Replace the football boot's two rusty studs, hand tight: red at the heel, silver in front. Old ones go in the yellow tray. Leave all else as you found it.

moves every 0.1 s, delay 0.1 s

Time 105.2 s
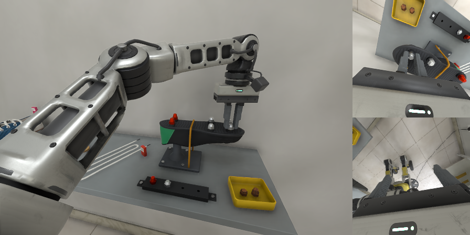C521 R592506237500600500580500440110e583480171 L541548351500600500401500511016e476505322 E536521

L499500500500556500500
L499500500500556500500
L499500500500555500500
L499500500500555500500
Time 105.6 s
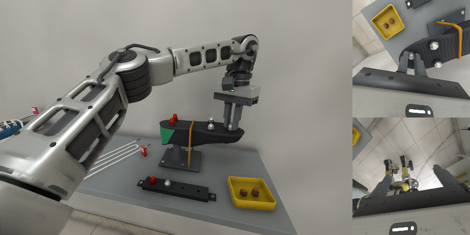C521 R592506237500600500580500440110e583480171 L541549351500600500442500581016e476507323 E536521

L499500500500556500500
L499500500500556500500
L499500500500556500500e501502501
L499500500500556500500
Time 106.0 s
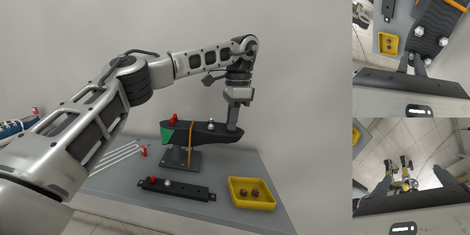C521 R592506237500600500580500440110e583480171 L541549351500600500521500598016e476510324 E536521

L499500500500555500500
L499500500500555500500
L499500501500556500500
L499500501500556500500
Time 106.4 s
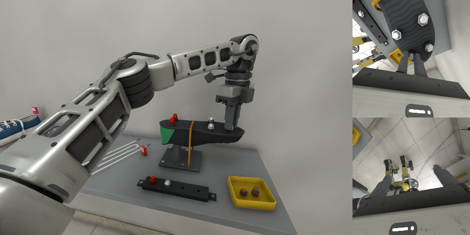C521 R592506237500600500580500440110e583479171 L541548351500600500586500551016e476511325 E536521

L499500501500555500500
L499500501501556500500
L500500501501556500500e500500500
L500500501500555500500
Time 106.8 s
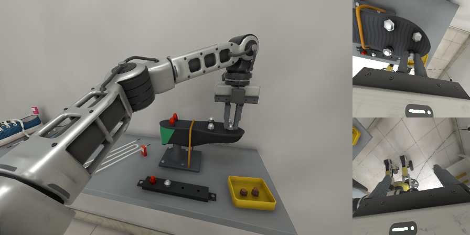C521 R592506237500600500580500440110e583479171 L541548351500600500595500470016e476513325 E536521

L500500501500551500500
L500500501500545500511
L500500501500528500500
hold
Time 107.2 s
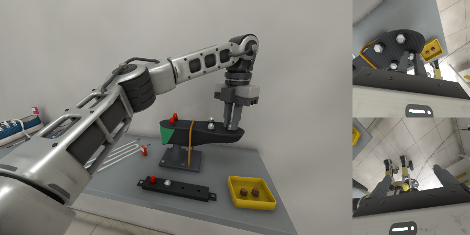C521 R592506237500600500580500440110e583479171 L541548351500600500553500415027e477514326 E536521

hold
hold
hold
L500500499500477500500
L500500499500454500500
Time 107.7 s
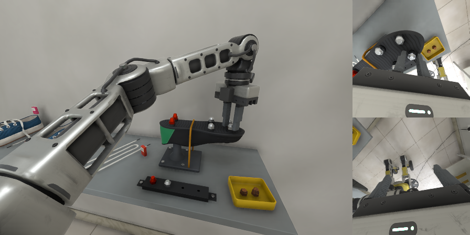C521 R592506237500600500580500440110e583479171 L541548351500600500550500414027e477514326 E536521

L500500500500445500500
L500500500500444500500
L500500500500444500500e499494498
L500500500500444500500
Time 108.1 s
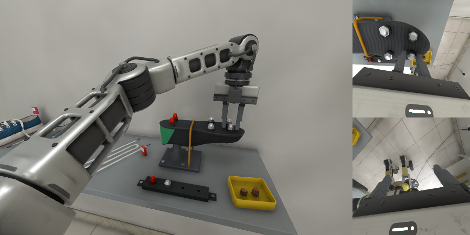C521 R592506237500600500580500440110e583479171 L541548351500600500596500471027e477513325 E536521

L500500500500444500500
L500500500500444500500
L500500500500445500500
L500500500500445500500
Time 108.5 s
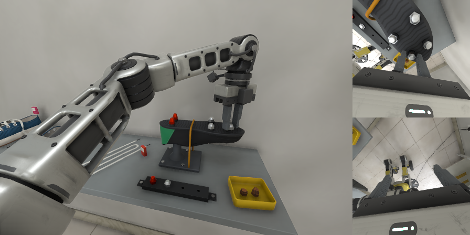C521 R592506237500600500580500440110e583479171 L541549351500600500586500552027e476511325 E536521

L500500500500444500500
L500500500501444500500e499493497
L500500500501444500500
L500500500500444500500
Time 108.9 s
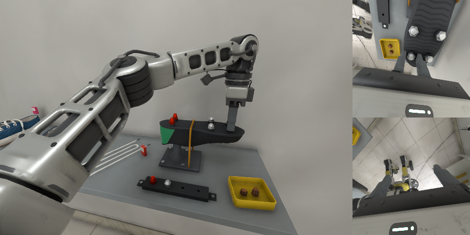C521 R592506237500600500580500440110e583479171 L541548351500600500520500598027e476509324 E536521

L500500500500444499500
L500500500500444500500
L500500500500444500500
L500500501500445500500e500493496
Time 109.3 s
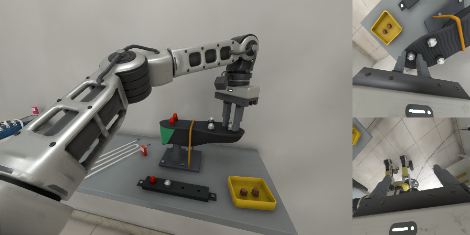C521 R592506237500600500580500440110e583479171 L541548351500600500441500580027e476508323 E536521

L500500500500445500500
L500499500500444500500
L500500500500444500500
L500500500500444500500
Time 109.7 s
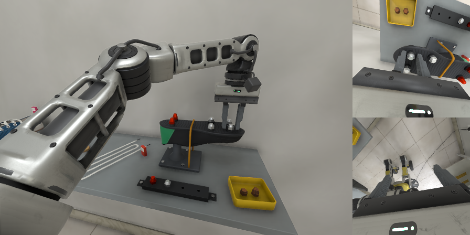C521 R592506237500600500580500440110e583479171 L541548351500600500401500511027e476505322 E536521

L500500500500444500500
L500500500500445500500
L500500500500451500500
L500500500500459500500e501493495
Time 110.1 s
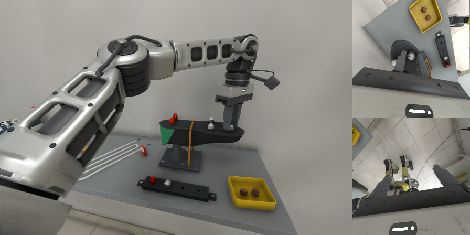C521 R592506237500600500580500440110e583479171 L541548351500600500425500434027e476503321 E536521

L500500500500475500500
hold
hold
L500500500500500500473
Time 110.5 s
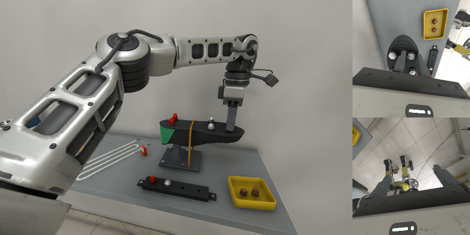C521 R592506237500600500580500440110e583479171 L541548351500600500457500410027e477501319 E536521

hold
hold
hold
L500500500500504500500
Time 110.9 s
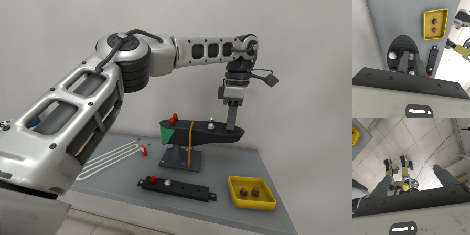C521 R592506237500600500580500440110e583479171 L541548351500600500457500410016e477501319 E536521

L500500500500523500500
L500500500500544500500
L500500500500554500500
L500500500500556500500
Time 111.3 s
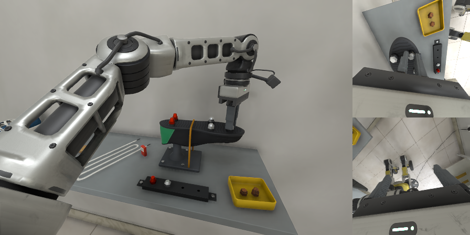C521 R592506237500600500580500440110e583479171 L541548351500600500429500429016e476503320 E536521

L500500500500556500500
L500500500500556500500
L500500500500555500500
L500500500500555500500
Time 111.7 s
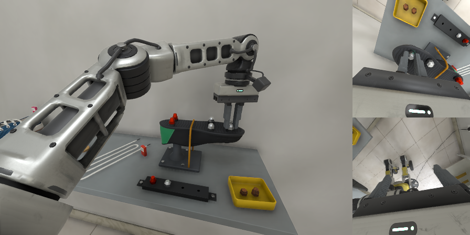C521 R592506237500600500580500440110e583479171 L541548351500600500400500505016e476505322 E536521

L499500500500556500500e499502502
L499500500500556500500
L499500500500556500500
L499500500500556500500
